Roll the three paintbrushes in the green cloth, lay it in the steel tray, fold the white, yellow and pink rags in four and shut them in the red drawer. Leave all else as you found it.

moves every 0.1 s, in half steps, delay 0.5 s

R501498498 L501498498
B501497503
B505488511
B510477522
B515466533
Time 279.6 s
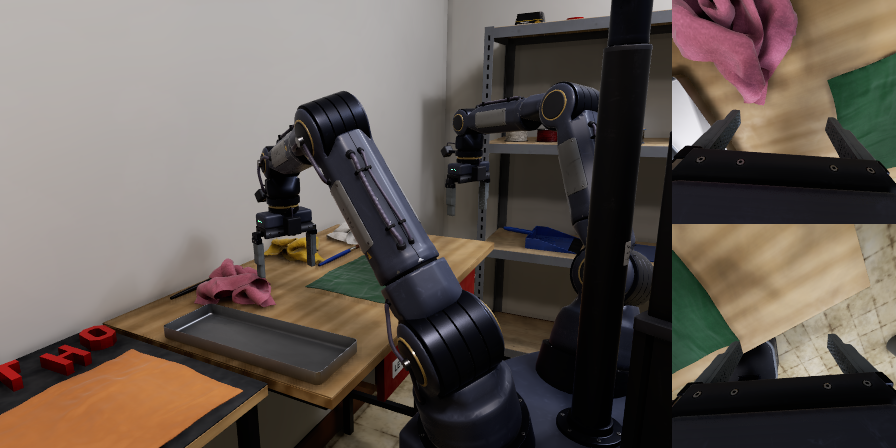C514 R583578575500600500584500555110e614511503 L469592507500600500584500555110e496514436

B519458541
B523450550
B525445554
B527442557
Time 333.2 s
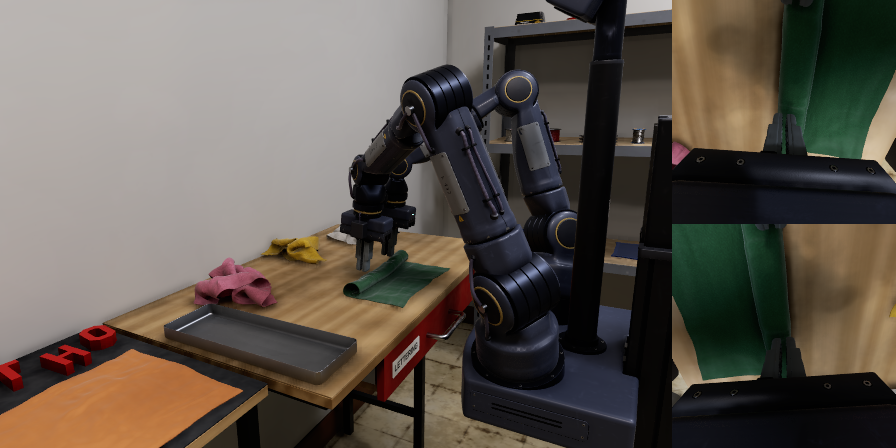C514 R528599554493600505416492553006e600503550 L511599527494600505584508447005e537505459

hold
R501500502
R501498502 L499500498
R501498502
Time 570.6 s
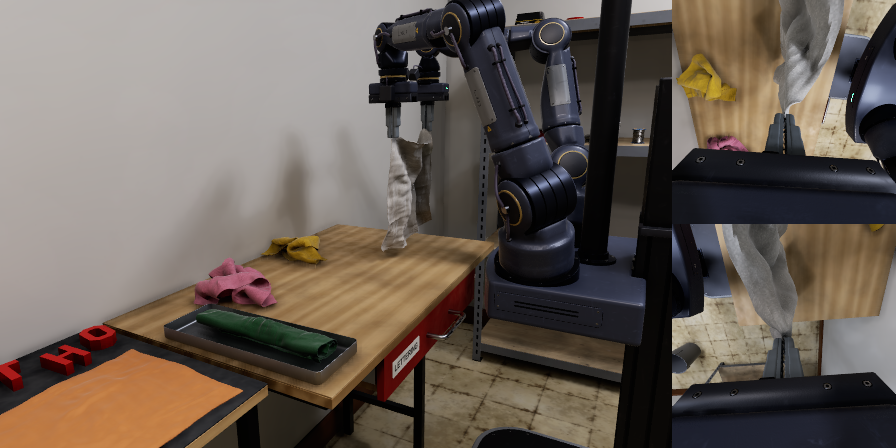C514 R564527617500600500414500552002e638470592 L533527566500600500586500449002e561471493

hold
hold
hold
hold
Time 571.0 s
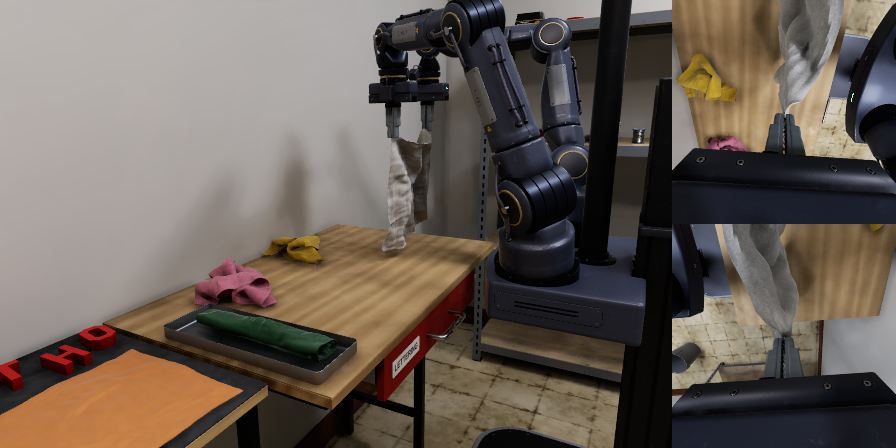C514 R564527617500600500414500552002e638470592 L533527566500600500586500449002e561471493

hold
hold
hold
hold
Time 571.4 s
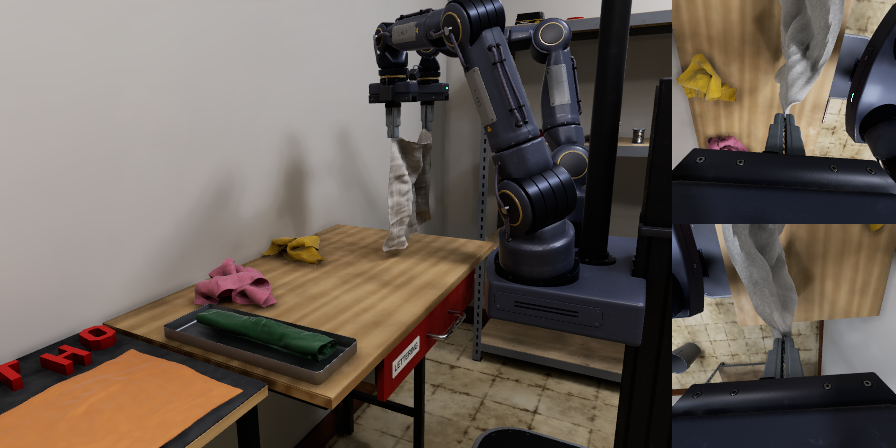C514 R564527617500600500414500552002e638470592 L533527566500600500586500449002e561471493

hold
hold
hold
hold
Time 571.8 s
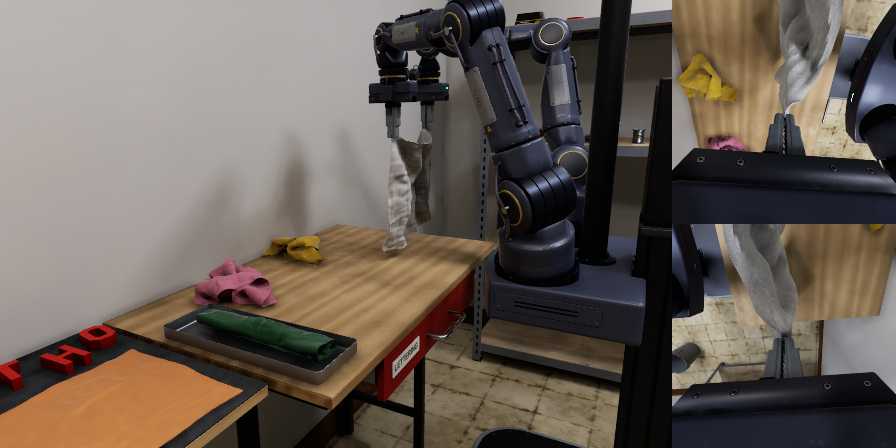C514 R564527617500600500414500552002e638470592 L533527566500600500586500449002e561471493

hold
hold
hold
hold
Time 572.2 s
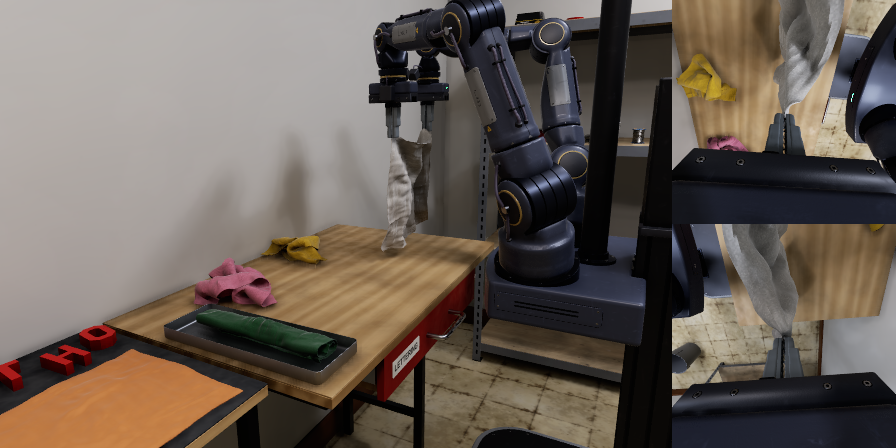C514 R564527617500600500414500552002e638470592 L533527566500600500586500449002e561471493

hold
hold
hold
hold
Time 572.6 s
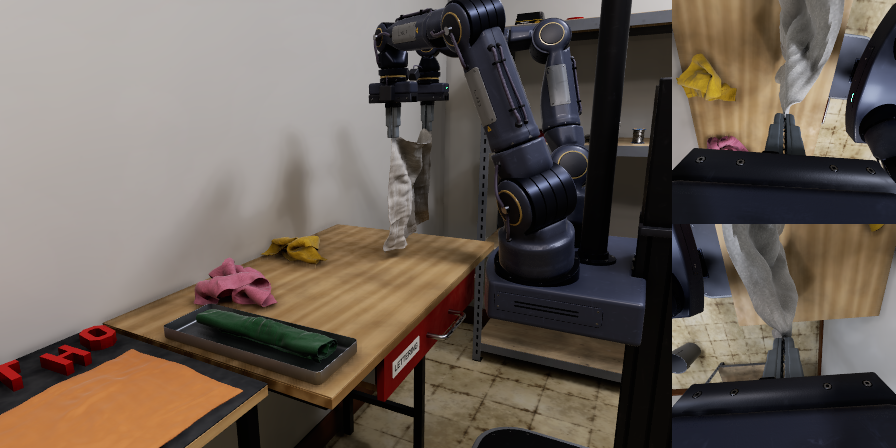C514 R564527617500600500414500552002e638470592 L533527566500600500586500449002e561471493

R505500496 L502498496
R516500491 L512498486
R528498484 L522498476
R536496481 L528498470
R536496481 L529498469
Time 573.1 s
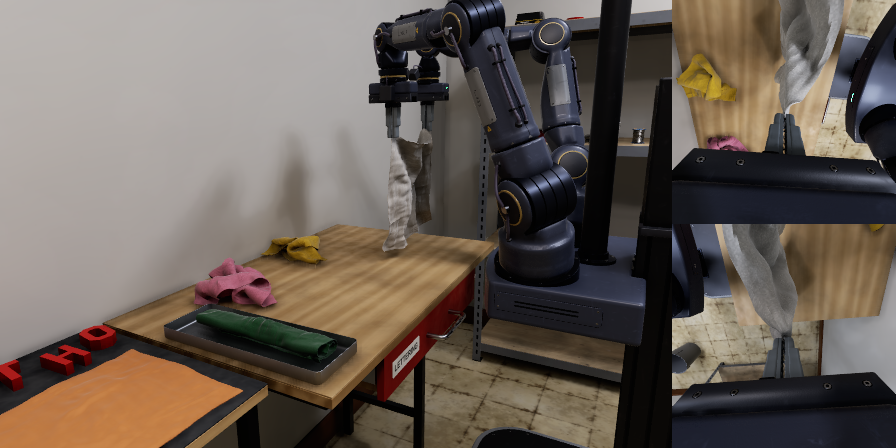C514 R564527617500600500414500552002e638470592 L533527566500600500586500449002e561471493

R534498483 L528498470
R535498484 L525498470
R535498484 L525498470
R534498483499498498500 L528498470
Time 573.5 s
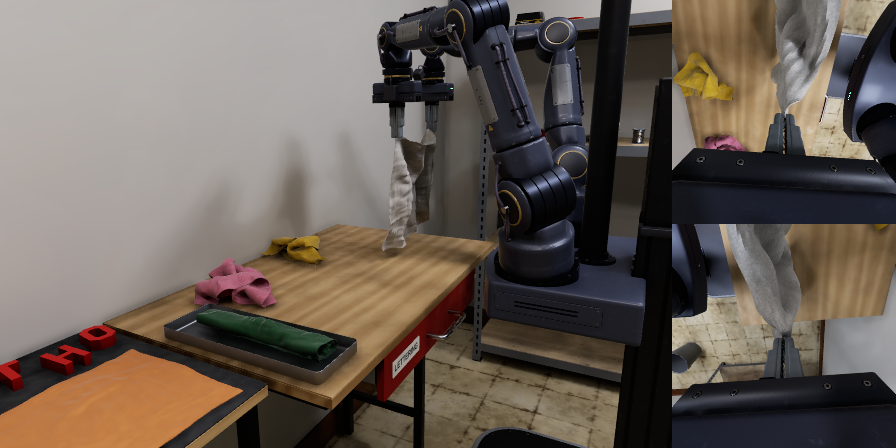C514 R568527615500600500414500552002e642470591 L536527563500600500586500449002e562470490

R534498483 L528498470500502500500
R533498484 L524500472
R522498489 L517500483
hold
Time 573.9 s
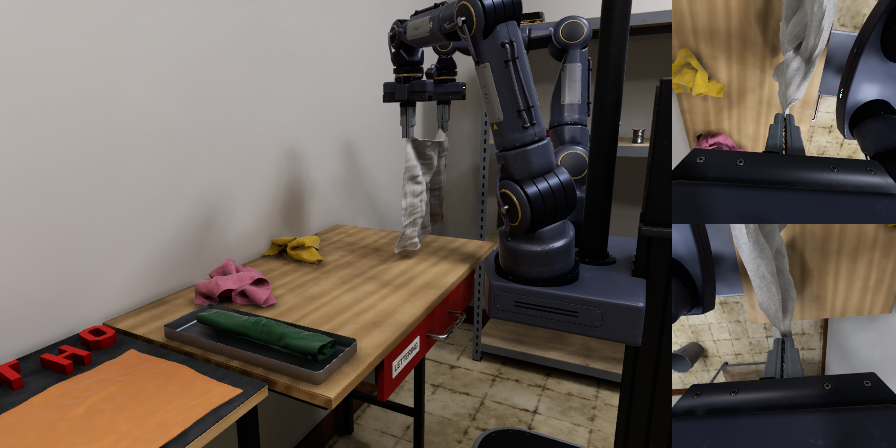C514 R575527611500600500415500552002e650470589 L542527556500600500586500449002e565469482

hold
hold
R505500496 L504498495
R519500486 L519498482
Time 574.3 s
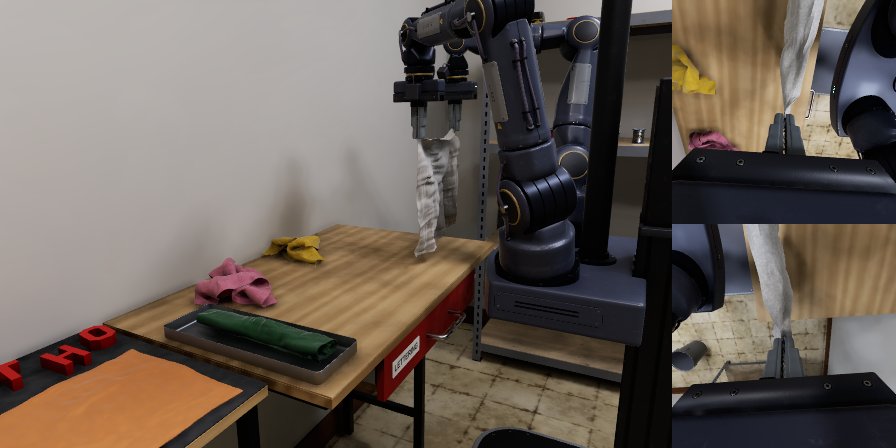C514 R582527608500600500414500551002e657470588 L547527551500600500585500448002e567468475

R538500475 L534500468
R547500469501500502500 L542500462
R547500469 L542502462
R545502470 L543504464
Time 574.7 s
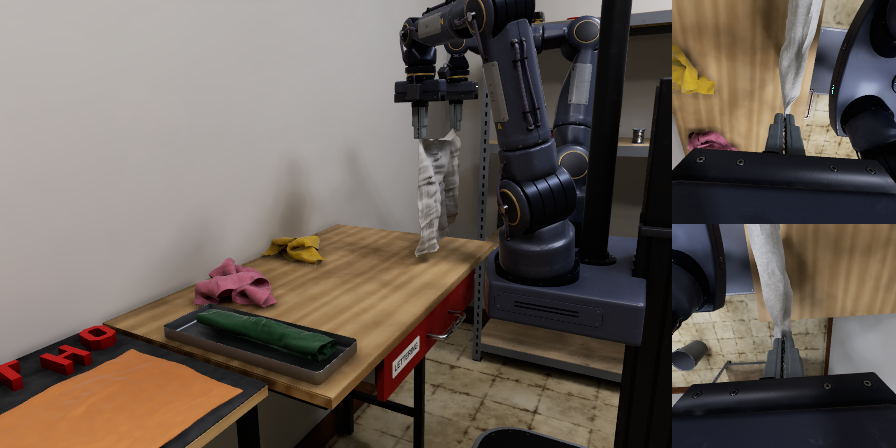C514 R582527608501600500414501551002e657470588 L547527551500600500585500448002e567468475

R548506470 L545506467
R554510468 L553510467
R559514465 L557514463
R553520467 L553520467
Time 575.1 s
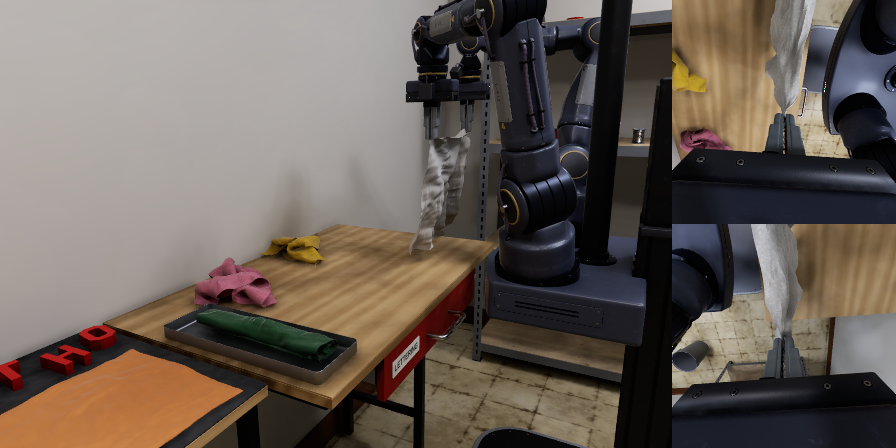C514 R590527603500600500414500551002e665472586 L554527544500600500585500448002e570468469

R540526473 L540526473
R524534485 L524534485
R510540493 L508540494500500500500
R503548498 L502550499
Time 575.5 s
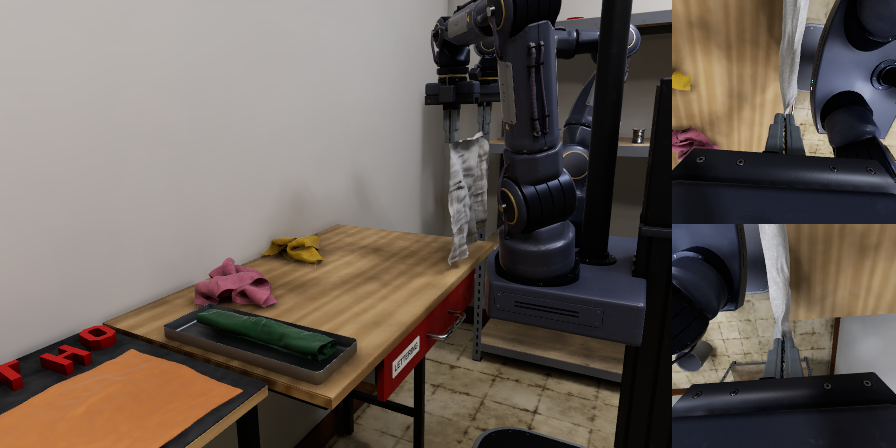C514 R601529597500600500414500551002e676475583 L565529537500600500585500448002e572469460

R502552499 L502554499
R500552500 L502552499
R498548501 L499548498
R492542503 L492540503
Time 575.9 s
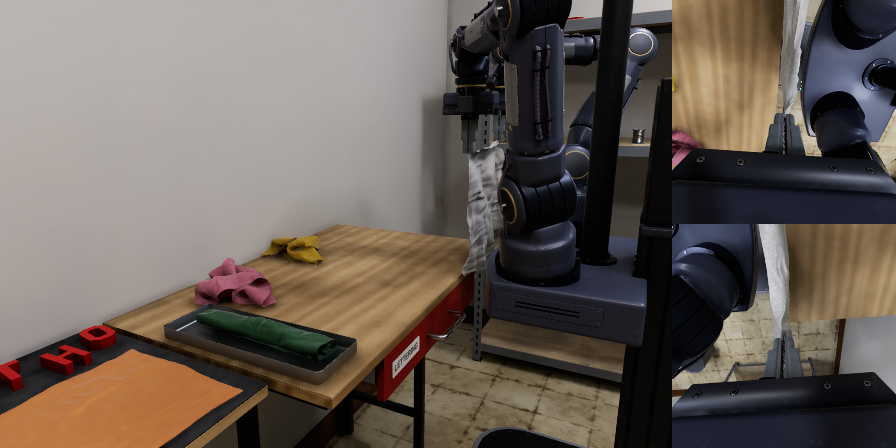C514 R608536592500600500414500551002e685479581 L572535533500600500585500448002e573470455

R484536509 L483534510
R469530518 L469530518
R456526524 L456528524
R446526532 L446526532
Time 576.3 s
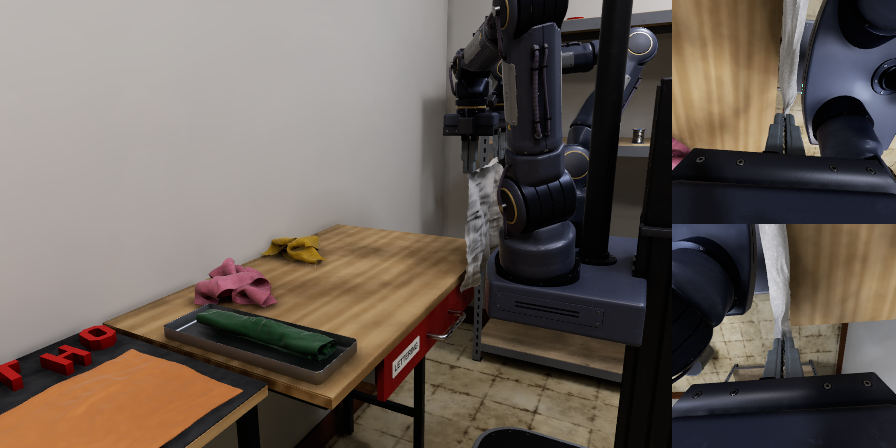C514 R608547592500600500414500551002e685479581 L572547533500600500585500448002e573469457

R443526534 L443526534
R445526533 L443526534
R445526533 L445526533
R448526530 L450528529
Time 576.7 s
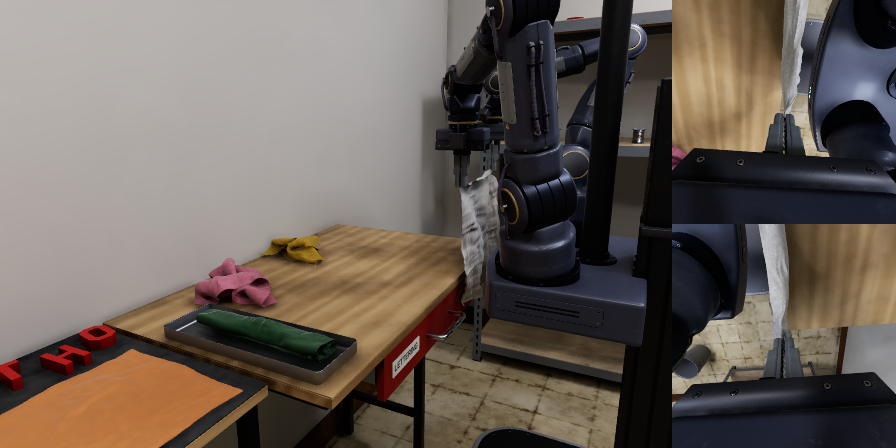C514 R603555595500600500414500551002e679476582 L567554536500600500585500448002e572469462

R451530528 L451530528
R453532527 L453530527
R451532528 L451532528e480510551
R451532528 L451532528
